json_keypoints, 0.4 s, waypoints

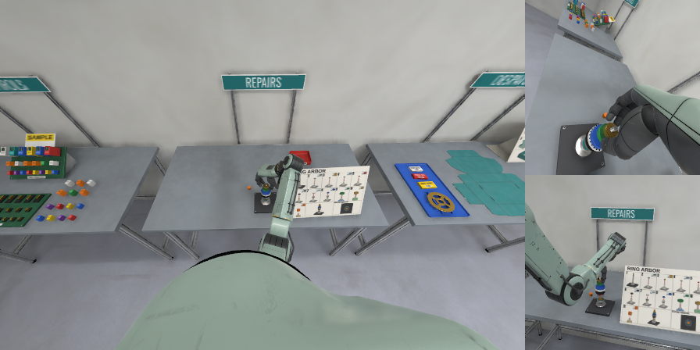R 616 -211 189, 0 -1 -100, 80 60 0, 34, tips 19 29 149, 31 83 150, 8 83 150, -13 48 80. Base. Head -18 51. Camera 102 -24 954, 60 -20 -78, -31 -95 0
{"arm": {"points": [615.9, -210.2, 309.4, 594.2, -227.5, 189.6, 638.0, -195.1, 189.3], "thumb": [19.3, 29.2, 148.7], "index": [31.1, 82.6, 150.2], "middle": [7.9, 82.9, 149.9], "ring": [-13.4, 48.2, 79.6]}, "base": [0.0, 0.0, 0.000], "head": [-0.317, 0.890]}

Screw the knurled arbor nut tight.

{"arm": {"points": [616.7, -212.1, 310.8, 608.0, -230.4, 190.7, 625.0, -192.6, 190.8], "thumb": [19.3, 36.0, 148.7], "index": [31.1, 73.9, 150.2], "middle": [7.9, 75.9, 149.9], "ring": [-13.3, 48.2, 79.7]}, "base": [-0.1, 0.0, 0.000]}
